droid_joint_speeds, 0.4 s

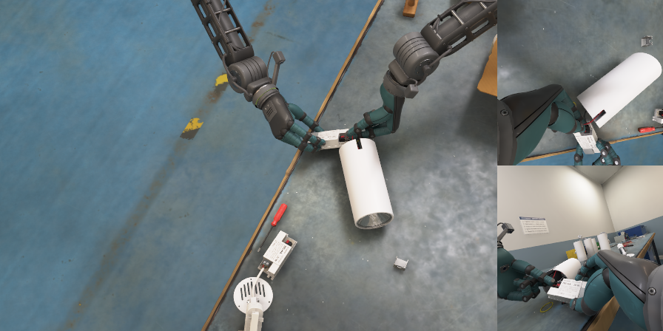R joints 31 2 -72 51 11 20 72, 488 207 36, -5 89 -46, 87 26 41, 34, tips 15 21 124, 24 70 125, 6 70 125, -10 44 56. L joints 18 69 -56 110 48 -36 166, 465 281 57, 57 -69 -43, 7 -48 87, 0, tips 11 -42 125, 17 -50 125, 7 -44 68, -10 -41 60. Torso joints 408. Base. Camera 1242 498 1352, -42 -27 -87, -42 90 -8

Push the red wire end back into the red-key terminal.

[0.00, 0.00, 0.00, 0.00, 0.00, 0.00, 0.00, 0.81, 0.000, 0.000, 0.000, 0.000, 0.000, 0.000, 0.000, 0.000, 0.000, 0.000, 0.000, 0.000, -0.01, 0.03, 0.00, 0.02, 0.02, 0.01, 0.00, 1.00, 0.000, 0.000, 0.000, 0.000, 0.000, 0.000, 0.000, 0.000, 0.000, 0.000, 0.000, 0.000, 0.000, 0.000, 0.000, 0.000]
